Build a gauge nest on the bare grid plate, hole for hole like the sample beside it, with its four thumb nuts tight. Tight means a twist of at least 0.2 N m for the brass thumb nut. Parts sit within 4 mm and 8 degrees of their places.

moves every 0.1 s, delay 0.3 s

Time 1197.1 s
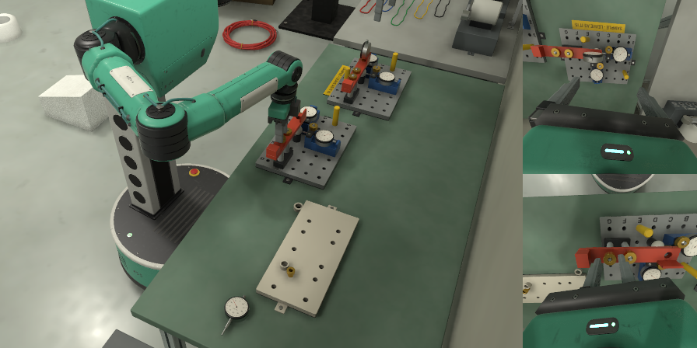C545 R514728512500600500520500598031e449666446 L599694624500600500554500584110e544665695

R498507500500488500500
R499502500
hold
R498499500500500500482
hold
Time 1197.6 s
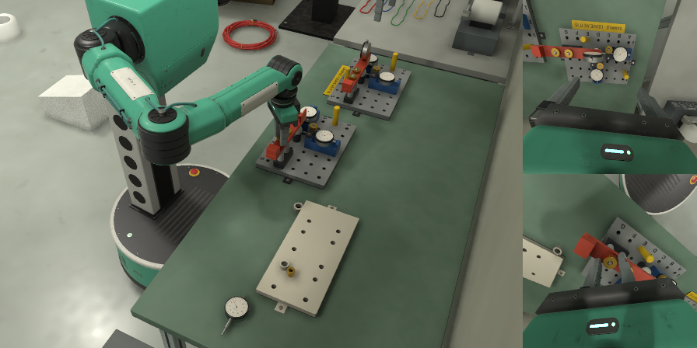C545 R514731512499600500468500595031e449668445 L599694624499600500554500584110e544665695

hold
hold
R499499499500504499500
R499499499500522499500
R499499499500542500500e501497501
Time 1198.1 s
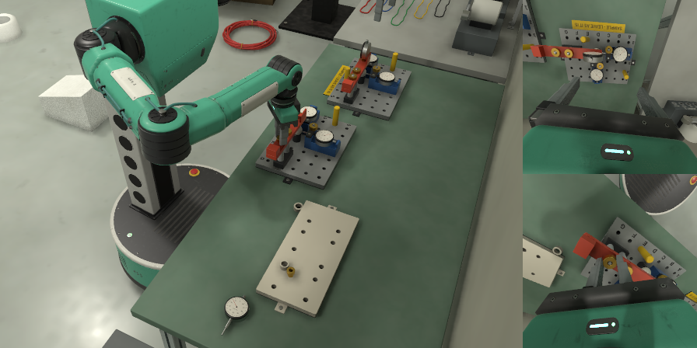C545 R513731512499600500468500595025e449668445 L599694624500600500554500584110e544665695

R499499499500551500500
R499499499500552500500
R499499499500553500500
R499499499500553500500
R499499499500552500500e501496501
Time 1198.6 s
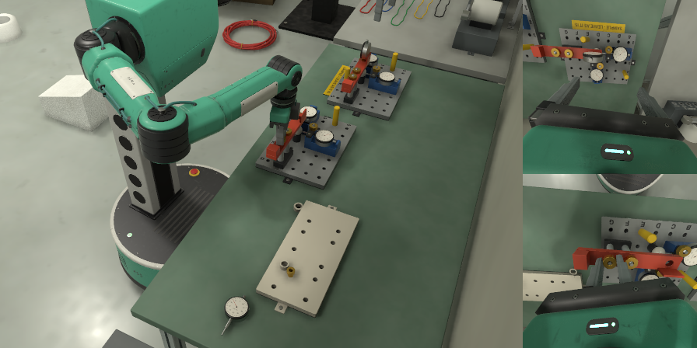C545 R513731512500600500530500595025e449667445 L599694624500600500554500584110e544665695

R499499499500552500500
R498499499500552500500
R498499499500552500500
R498499499500552500500
R499499499500552500500e502496502
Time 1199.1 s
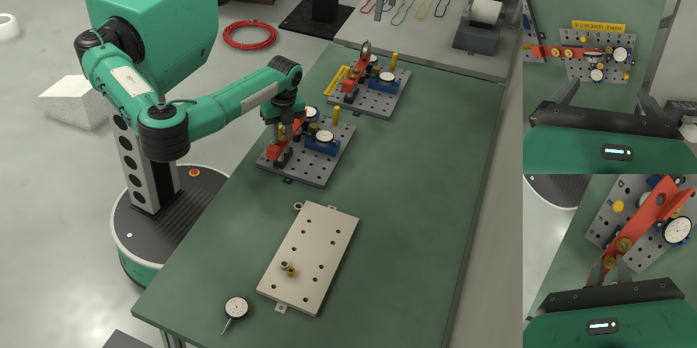C545 R514731512500600500597500526025e449666446 L599694624500600500554500584110e544665695

R499499499500552501500
R498499499500553501500
R498499499500553500500
R498499499500552500500
R498499500500552500500e502495502
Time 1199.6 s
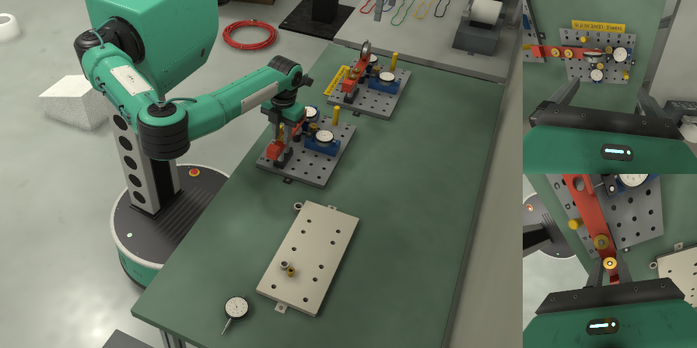C545 R514732512500600500574500433025e449665446 L599694624500600500554500584110e544665695

R498499500500553500500
R498499500500552501500
R498499499500552501500
R498498499500552500500
R498498500500553500500e501497501
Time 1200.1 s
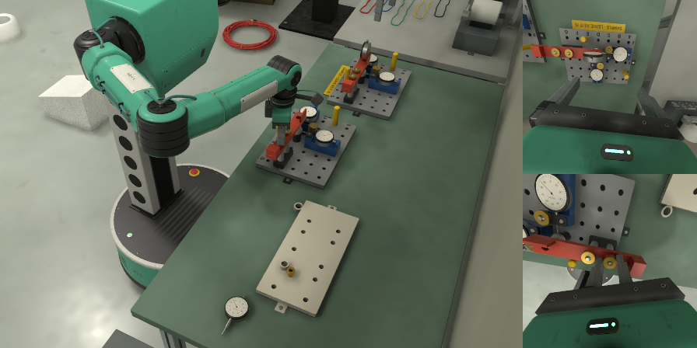C545 R514732512500600500483500401025e449664446 L599694624500600500554500584110e544665695

R498498500500553500500
R498498500500552500500
R499498500500552500500e502496502
R499498500500549500500
R499498500500530500500
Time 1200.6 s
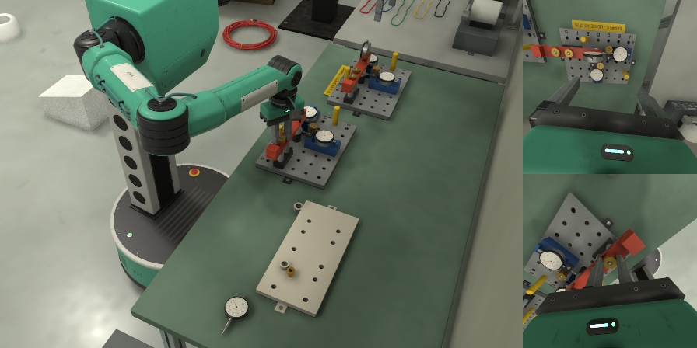C545 R514732512500600500408500461025e449663446 L599694624499600500554500584110e544665695

R499498500500510500500
hold
hold
hold
hold
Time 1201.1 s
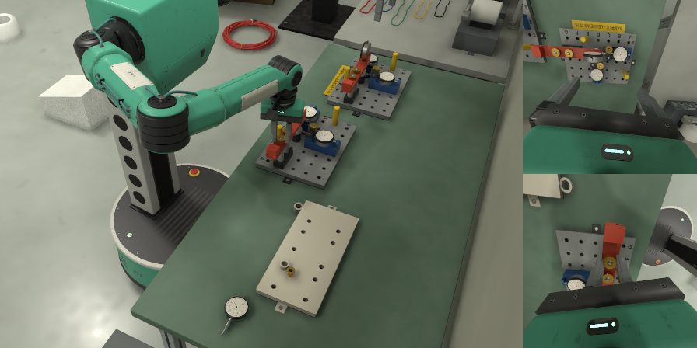C545 R514732512500600500401500516025e449661446 L599694624500600500554500584110e544665695

hold
R498497500
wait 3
R499497500500500500510
R499497500500500500507
R498498500
hold
R499497499501496500500
R499491499500488500500
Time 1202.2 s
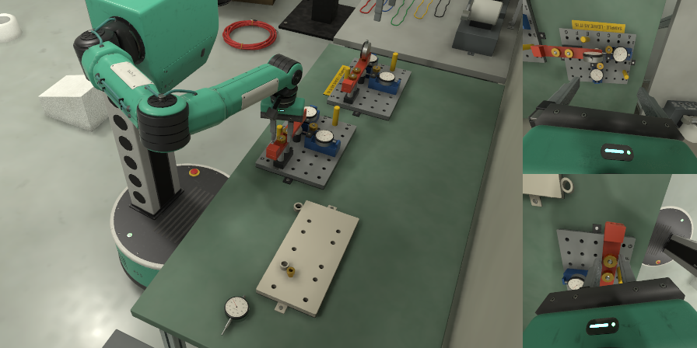C545 R514731512500600499401500516032e450661447 L599694624500600500554500584110e544665695

R498490500500475500500
R498494501500459500500
R499499500500450500500e500503499
R499500499500447500500
R499499499500446500500
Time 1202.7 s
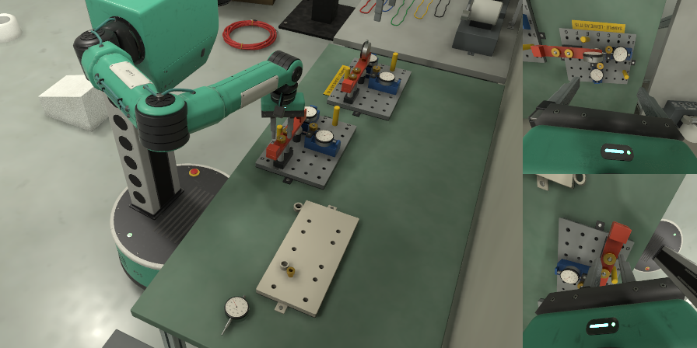C545 R514728512499600500401499488032e449660446 L599694624500600500554500584110e544665695

R498499500501447499500e499503499
R498499500501447499500
R499499500500446500500
R499499500500447500500
R499500500500447500500
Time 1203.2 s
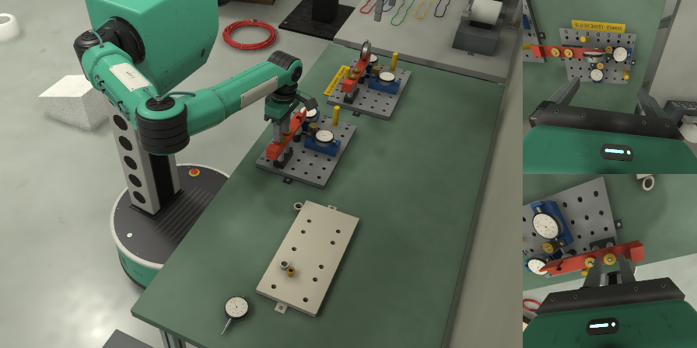C545 R513728512500600500458500409032e449662446 L599694624499600500554500584110e544665695

R498500499500447499500e500502500
R499499499500447499500
R499498500500446500500
R499499500500446500500
R499500500500447500500
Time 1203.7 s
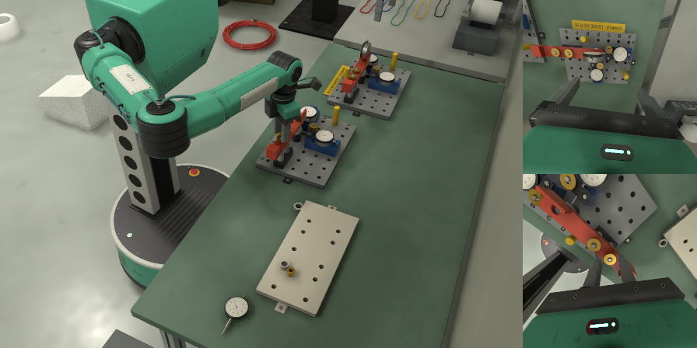C545 R514728512500600500555500417032e449664446 L599694624499600500554500584110e544665695

R498500500500447500500e501503500
R498499500500447500500
R498499499500447500500
R499499499500446500500e500501500
R499499500500446500500
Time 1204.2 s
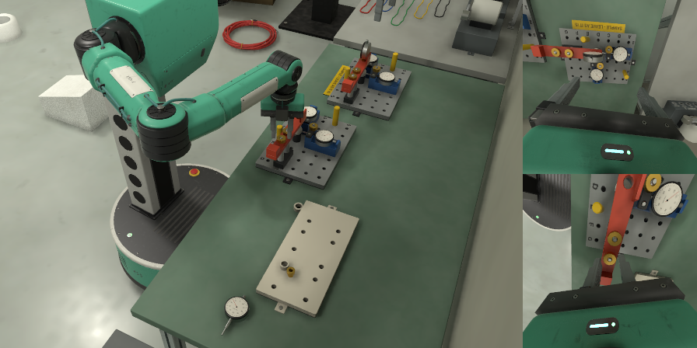C545 R514728512500600500600500504032e449666446 L599694624499600500554500584110e544665695

R499499500500447500500
R498499500500447500500
R498499499500446500500
R499499500500446500500e502502501
R499503500500455500500
